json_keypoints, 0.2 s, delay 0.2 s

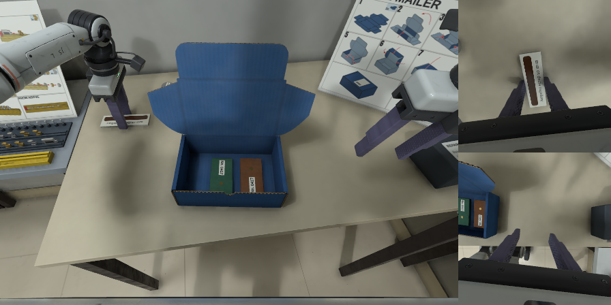R 393 -286 961, 15 8 -99, -3 -100 -8, 69. L 620 311 814, -1 10 -99, -100 -6 0, 43. Base. Head 0 54. Camera 143 0 1296, 59 0 -81, 0 -100 0
{"right": {"points": [375.6, -294.9, 1079.7, 394.2, -241.4, 964.8, 392.0, -330.3, 957.7]}, "left": {"points": [621.2, 298.7, 933.6, 588.6, 308.8, 814.3, 651.9, 312.8, 814.2]}, "base": [0.0, 0.0, 0.000], "head": [-0.001, 0.941]}

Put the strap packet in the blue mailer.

{"left": {"points": [621.3, 298.8, 965.5, 593.3, 309.0, 846.2, 647.2, 312.4, 846.1]}}
